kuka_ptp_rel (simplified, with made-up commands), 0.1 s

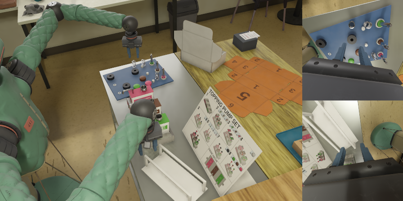R joints 119 59 -108 121 -74 89 -41, 639 -280 202, 0 0 -100, -99 -17 0, 46. L joints 122 74 -119 112 99 -88 111, 666 494 128, 0 -1 -100, 97 -24 0, 39. Torso joints 520. Camera 597 -959 1082, 8 73 -68, 99 -16 -6

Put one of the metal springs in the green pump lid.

L: PTP_REL {A1 -0.75, A2 1.01, A3 -0.38, A4 -0.82, A5 -0.94, A6 0.61, A7 -1.68}
